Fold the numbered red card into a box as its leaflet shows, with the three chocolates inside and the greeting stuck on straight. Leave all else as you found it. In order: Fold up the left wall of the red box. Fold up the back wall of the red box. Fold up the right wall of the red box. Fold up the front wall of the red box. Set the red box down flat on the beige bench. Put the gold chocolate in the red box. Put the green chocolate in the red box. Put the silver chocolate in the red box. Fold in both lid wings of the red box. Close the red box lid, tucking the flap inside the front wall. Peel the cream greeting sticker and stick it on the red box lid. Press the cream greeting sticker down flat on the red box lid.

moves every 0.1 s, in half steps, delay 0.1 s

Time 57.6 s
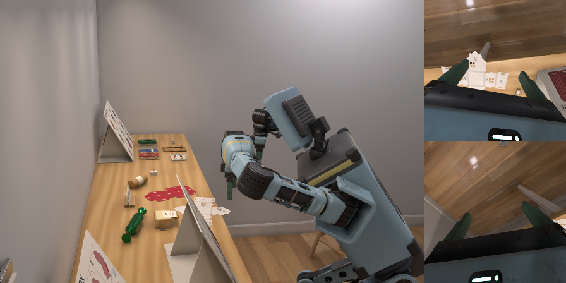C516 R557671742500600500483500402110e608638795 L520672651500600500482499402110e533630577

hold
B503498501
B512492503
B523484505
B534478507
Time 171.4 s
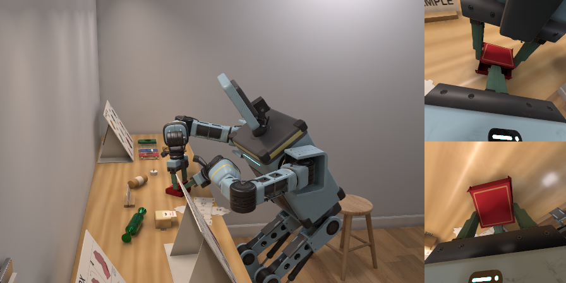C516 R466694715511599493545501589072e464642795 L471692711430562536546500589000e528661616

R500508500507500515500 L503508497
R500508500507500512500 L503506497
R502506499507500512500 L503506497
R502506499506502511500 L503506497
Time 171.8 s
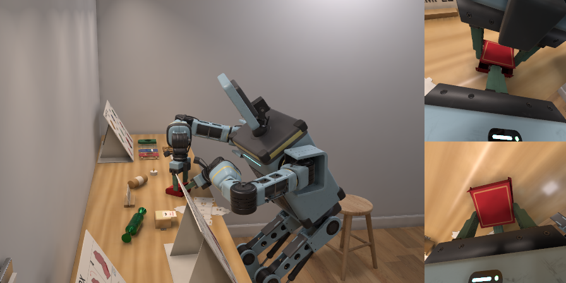C516 R466695715501600499545501589072e464640792 L472693710430562536546500589000e529662615

R502506499505500509500
R500504500505500509500 L503502500
R500506500503500507500 L503500500
R498508501501500504500 L503498497500500503500
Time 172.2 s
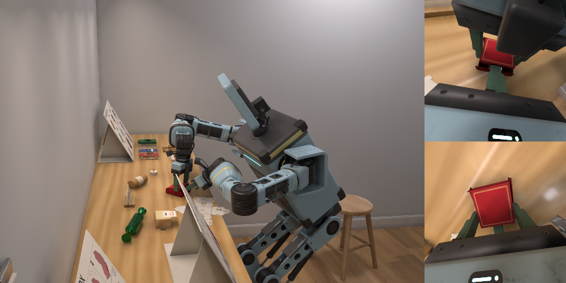C516 R467695714495600502545500589072e464638790 L473694710430562536546500589000e529663615

R498508501 L506496495501500504500
L509496495504500505500
L509494495506500508500
L503484497506500513500
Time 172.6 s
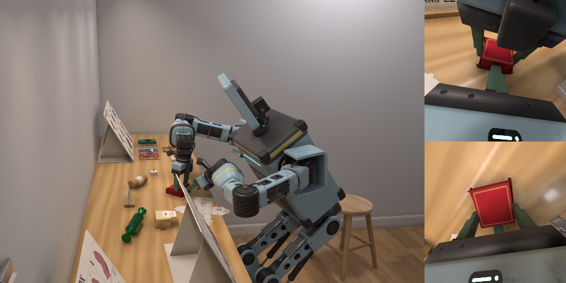C516 R467695714494600502545501589072e464638790 L474693709427558538546500589000e531665613

L496474501507500515500e508504491
L491470505508500514500e503498497
L488472504506500511500
L483482508503500507500
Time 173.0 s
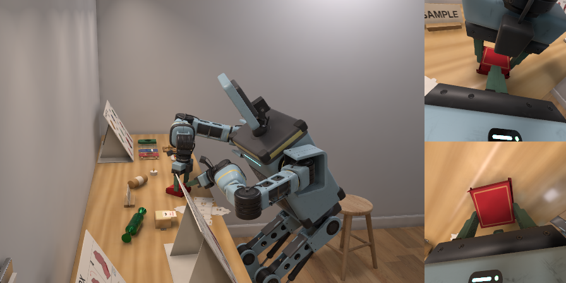C516 R467695714494600502545501589072e464638790 L473687709422548540546500589000e532665612

L480492511
L488498507
hold
hold
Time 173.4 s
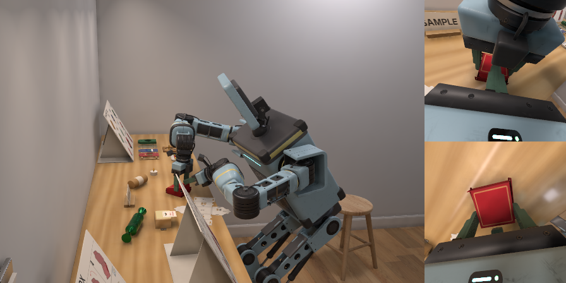C516 R467695714494600502545501589072e464638790 L471686711421547541546500589000e531665614

R498504501 L494506502
R498502501 L490512503
R498500501 L493512503
R497496503500500503514 L497510503499500498500
R491484505 L497512503496500495500
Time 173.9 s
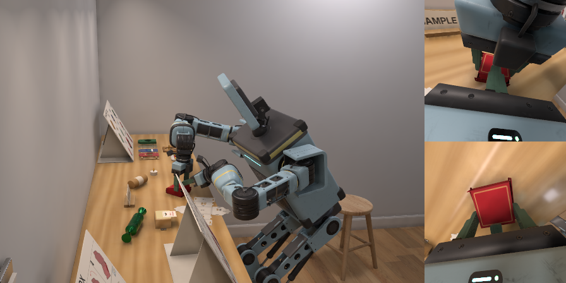C516 R467695715494600502545501589072e464638790 L469687712421546541546500589000e530667615

R485468510500500500500 L497518503495500491500
R477452513 L494520502492500483500
R471444515 L494516502489500480500
R465440518 L497514503489500480500
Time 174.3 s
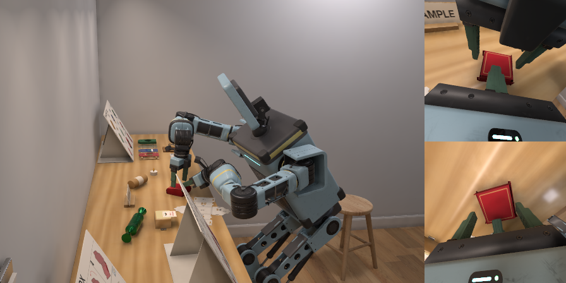C516 R464689716494600502545501589086e465636792 L468690712425553539546500589000e529665616

R464446519 L498508504491500482500e484468515
R476466512 L500496500493500485500e489464512
L503484497496500488500
R500500500 L506474495495500491500
